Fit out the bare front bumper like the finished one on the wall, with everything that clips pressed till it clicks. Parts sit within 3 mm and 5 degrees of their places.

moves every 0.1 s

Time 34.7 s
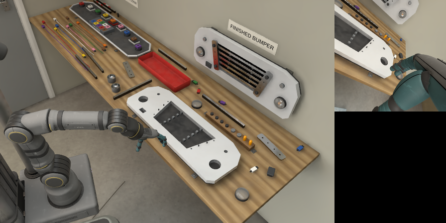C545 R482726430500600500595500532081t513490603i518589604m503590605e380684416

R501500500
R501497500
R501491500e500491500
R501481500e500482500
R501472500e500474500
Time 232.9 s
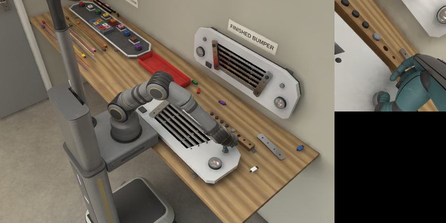C545 R569778467500600500578500562015t514520589i514559592m505537562e492683466

R500511501t500499502
R501512501
R501513501
hold
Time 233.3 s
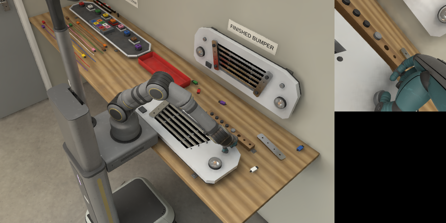C545 R569779467500600499578500562014t514521588i514559592m505537562e492683466

Rt500498504
hold
Rt500497505
hold
Rt500496506
R502507502
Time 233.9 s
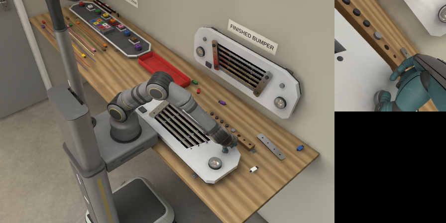C545 R569779467500600499578501562014t514521588i514559592m505537562e492683467

R502497502t500495507
R506483504t499488506i499506500
R512467507500501498500t498482505i498510500
R526462515496503496500t498484501
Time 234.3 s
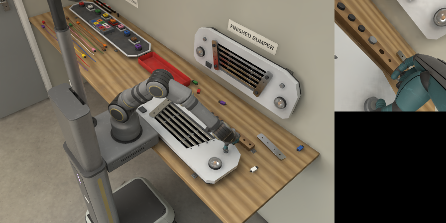C545 R571773469501600499579500562030t513508595i513565592m505537562e491682468

R544471527492506494500t499496497
R559486537490507493500t500504496
R568495543488508492500
R568499542488508491500
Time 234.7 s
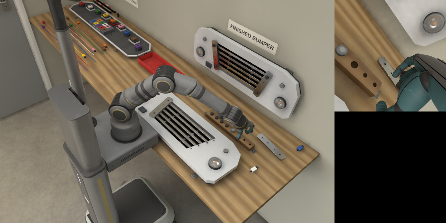C545 R590767479507599487583502556031t512509591i513569592m505537562e496684477

R564500540488508491500
R554500534490507492500
R542500527492505494500
R528500519495503496500
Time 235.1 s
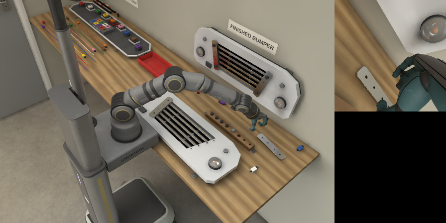C545 R607767489513596476587501549031t512509591i513569592m505537562e506694489

hold
hold
hold
hold
R503509502
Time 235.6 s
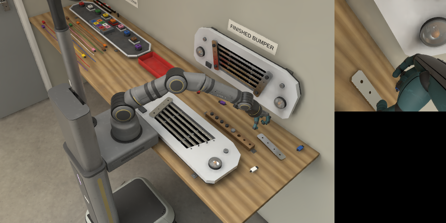C545 R610767491514596475587500549031t512509591i513569592m505537562e507698492

R507520503
R513535505
R516546507
R516551507
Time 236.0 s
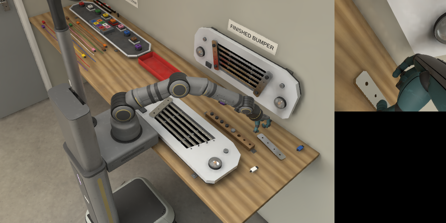C545 R613776492514596475587500549031t512509591i513569592m505537562e511705492

R514550506
R509542504500500499500
R504533502
R501520501
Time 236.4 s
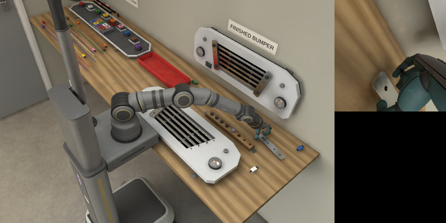C545 R616790494514596474587500549031t512509591i513569592m505537562e515719492

R500510500
hold
Ri500501500
Rt501500500
hold
R500503500
R500502500
Rt501505500i500495501
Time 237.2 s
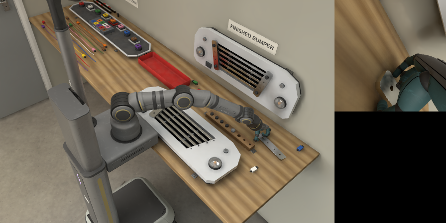C545 R617793494515596474587500549030t512510591i513569591m505537562e515721492

hold
hold
Rt501504500i501495500
Ri501495500
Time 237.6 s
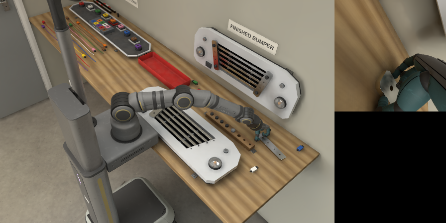C545 R617793494515596475587499549023t513515591i513565591m505537562e515720492

Ri501495500
Rt500502500i500495500
Rt500498500i500499500
Rt500501499i501497499
Rt500505499i501494498m500500497
Rt500508498i501492497
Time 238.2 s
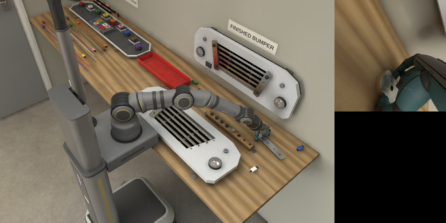C545 R617793494515596475587499548020t513516590i514561590m505537561e515721492

Ri501493498
R497500503t501509498i501491498m500500497
R493497509
R487496516m500500497
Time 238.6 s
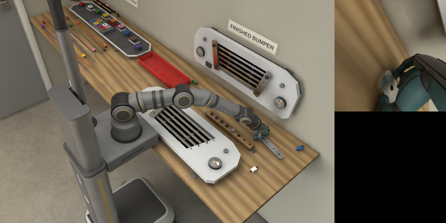C545 R616793495514596475587500549019t513517590i514561591m505537557e515719492

R481497523t501507498i501492498
R478498527t501504499i501495499m500500498
R476499529t500503499m500500498
R476499530i501496499m500500498
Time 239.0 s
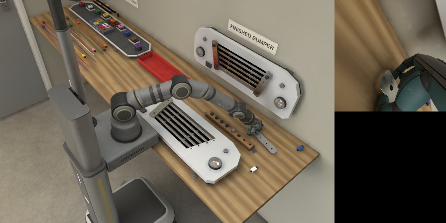C545 R610792503515596475587500549020t514517591i514561591m506537555e512710497

R475499530m500501498
R477499528
R480501524
R486502517
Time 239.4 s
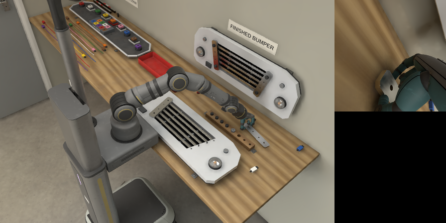C545 R602792513515596475587499549020t514517591i514561591m505538553e508704503

hold
R497500504
hold
hold
hold
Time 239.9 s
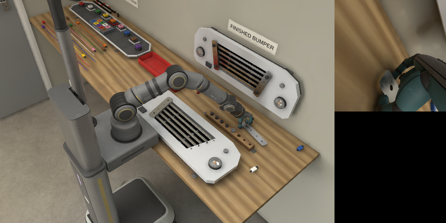C545 R600793514515596475587500549020t514517591i514561591m505538553e508703504

Rt500502499i500496499
Rt500501500i500499500
Rt500499500i500501500
Rt500498500i500501500
Rt500498500i500502500
Rt500497500i500503500
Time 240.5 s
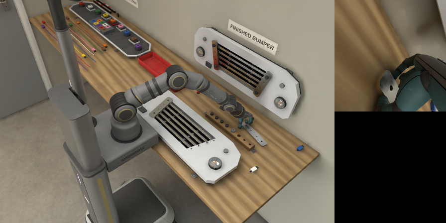C545 R600793514515596475587500549023t514515591i514563591m505538553e508703504

Rt498495500i499506500m500500501
Rt498495500i499508500m500499504
Rm500498506
Rt500498500i499503500m500499506
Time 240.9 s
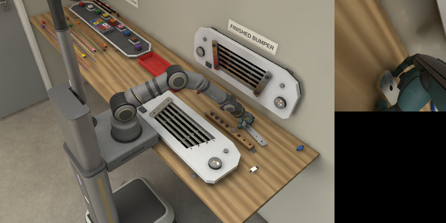C545 R600793514514596475587500549031t512510591i513570591m505537557e508703504

Rm500500505
Rt501500500i500499500
Rm500500502
hold
R500497500i500499500m500500501
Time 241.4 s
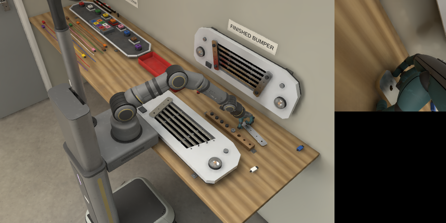C545 R600793514514596475587500549031t513509591i513570591m505537562e508703504

R500486500
R500472500e490485506
R500451499
R500436495502500501500
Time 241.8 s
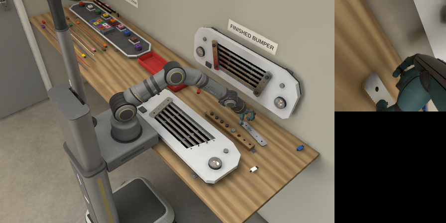C545 R600783514515596475587500549031t513509591i513569591m505537562e505699506

R502439475510500506500
R504452455518500511500
R506471447521500512500
R505484454519499510500
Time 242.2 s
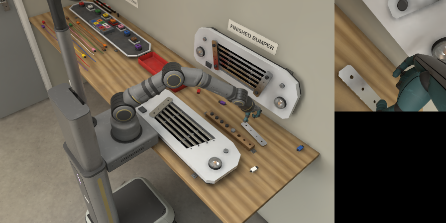C545 R601768502504600492588500548031t513509591i513569591m505537562e504693495

R503493471513499507500
hold
hold
hold
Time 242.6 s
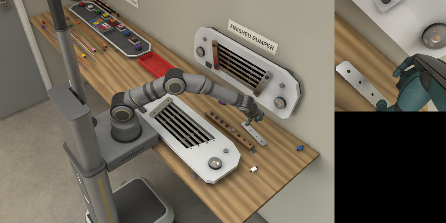C545 R601767497500600500587500549031t513509591i513569591m505537562e506695487

hold
R503510502
R506521504
R511537507500501500500
R514546509
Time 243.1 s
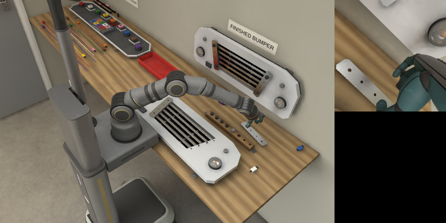C545 R603773498500600500587500549031t513509591i513569591m505537562e508699487

R513551509
R511550507500501499500
R507543505
R504534502
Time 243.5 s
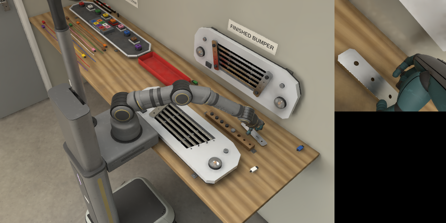C545 R607789501500600500588500548031t513509591i513569591m505537562e513712488

R501520501
hold
R500504500
hold
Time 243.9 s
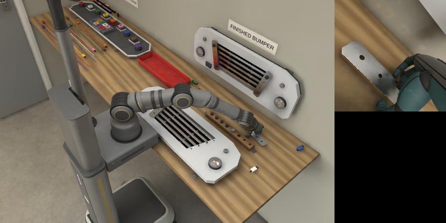C545 R607793501500600500588500548031t513510591i513569591m505537562e514715488

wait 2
R500502500
Rt500502500i500497500
R500501500t500505500i500495500
hold
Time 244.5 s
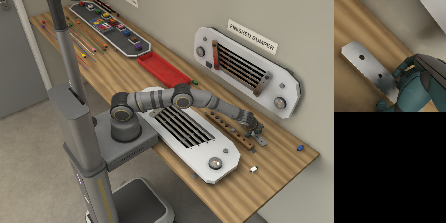C545 R607793501500600500588500548029t513511591i513567591m505537562e514715488

Rt501506500i501495500
Ri501495500
Ri501495500
Ri500495500
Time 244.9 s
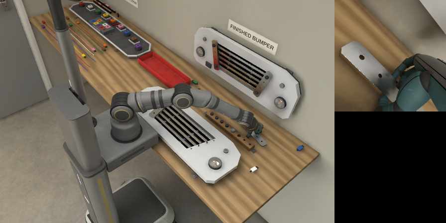C545 R607793501500600500588500548021t514516591i514562591m505537562e514715488

Rt500499500i500499500
Rt500503499i501496499m500500498
Rt500507498i501493497m500500497
R500499500t500508498i501492497
R500489500t500510498i501490497m500500497
